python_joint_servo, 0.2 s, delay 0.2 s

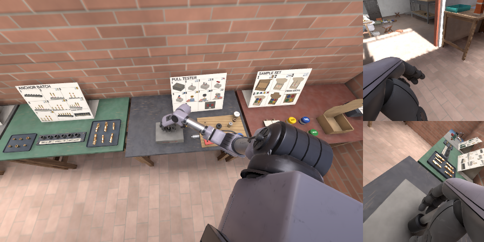R joints 2 18 86 42 -60 -45, 462 -331 891, 0 -2 -100, 80 60 -2, 46, tips 15 16 124, 23 77 125, 5 77 125, -14 78 122, -35 78 110. L joints -39 9 134 145 87 -52, 231 326 981, 50 12 -86, 35 -94 7, 96, tips 15 12 123, 26 -105 124, 5 -106 125, -16 -106 122, -40 -102 103. Torso joints 655. Base. Head -59 63. Camera 192 -54 1748, 23 -39 -89, -86 -51 0
right.servo_j([0.037, 0.312, 1.501, 0.735, -1.054, -0.792])
right.gripper.move(0.046)
right.move_thumb(0.015, 0.016, 0.124)
right.move_index(0.023, 0.077, 0.125)
right.move_middle(0.005, 0.077, 0.125)
right.move_ring(-0.014, 0.078, 0.122)
right.move_little(-0.035, 0.078, 0.110)
left.servo_j([-0.678, 0.158, 2.340, 2.522, 1.513, -0.915])
left.gripper.move(0.096)
left.move_thumb(0.015, 0.012, 0.123)
left.move_index(0.026, -0.105, 0.124)
left.move_middle(0.005, -0.106, 0.125)
left.move_ring(-0.016, -0.106, 0.122)
left.move_little(-0.040, -0.102, 0.103)
torso.move(0.655)
base.move(0.000, 0.000, 0.000)
head.move(-1.032, 1.102)

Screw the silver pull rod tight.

right.servo_j([0.347, 0.326, 1.111, 0.944, -1.535, -1.669])
right.gripper.move(0.035)
right.move_thumb(0.015, 0.026, 0.123)
right.move_index(0.023, 0.072, 0.125)
right.move_middle(0.005, 0.073, 0.125)
right.move_ring(-0.013, 0.071, 0.122)
right.move_little(-0.033, 0.071, 0.110)
left.servo_j([-0.679, 0.157, 2.340, 2.521, 1.513, -0.915])
head.move(-1.030, 1.102)
